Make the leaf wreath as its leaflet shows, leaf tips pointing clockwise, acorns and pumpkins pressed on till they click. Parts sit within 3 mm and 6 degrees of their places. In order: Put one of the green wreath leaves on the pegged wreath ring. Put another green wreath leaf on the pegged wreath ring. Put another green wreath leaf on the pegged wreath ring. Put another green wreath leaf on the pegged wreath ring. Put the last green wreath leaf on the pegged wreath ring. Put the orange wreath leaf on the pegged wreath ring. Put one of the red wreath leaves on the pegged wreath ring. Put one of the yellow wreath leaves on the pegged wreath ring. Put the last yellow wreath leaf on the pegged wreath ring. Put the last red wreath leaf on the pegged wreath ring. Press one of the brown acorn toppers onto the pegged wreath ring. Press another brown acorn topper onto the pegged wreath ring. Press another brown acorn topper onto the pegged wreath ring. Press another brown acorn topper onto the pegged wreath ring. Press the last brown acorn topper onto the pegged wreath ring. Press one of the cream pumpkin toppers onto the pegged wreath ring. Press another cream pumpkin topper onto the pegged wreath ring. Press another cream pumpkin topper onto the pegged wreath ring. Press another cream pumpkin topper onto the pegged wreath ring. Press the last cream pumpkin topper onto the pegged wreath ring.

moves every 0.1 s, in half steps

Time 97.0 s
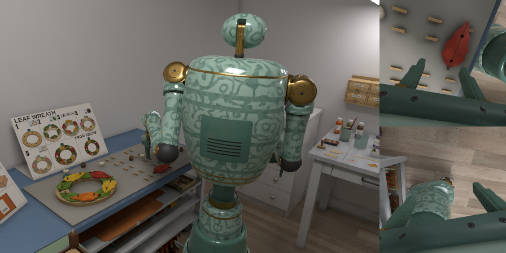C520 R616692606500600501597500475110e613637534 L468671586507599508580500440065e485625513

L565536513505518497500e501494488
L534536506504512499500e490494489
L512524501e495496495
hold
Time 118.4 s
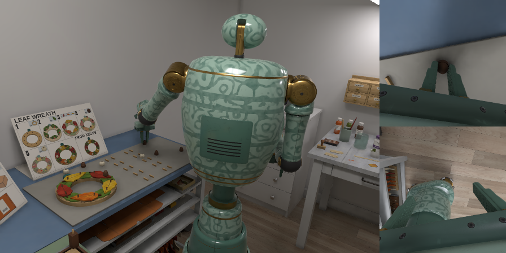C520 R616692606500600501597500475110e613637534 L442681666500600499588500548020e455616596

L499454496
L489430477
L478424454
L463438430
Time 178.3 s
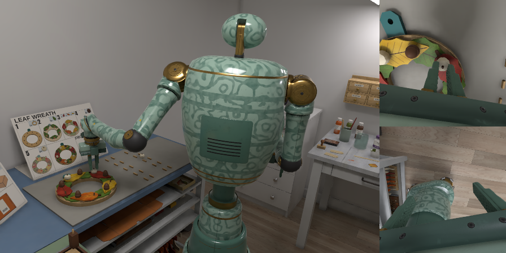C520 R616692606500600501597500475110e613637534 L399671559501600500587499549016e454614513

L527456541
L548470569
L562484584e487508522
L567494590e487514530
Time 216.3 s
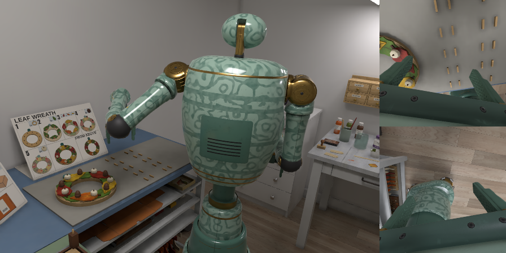C520 R616692606500600501597500475110e613637534 L424648586500600500587500549110e438602516

done
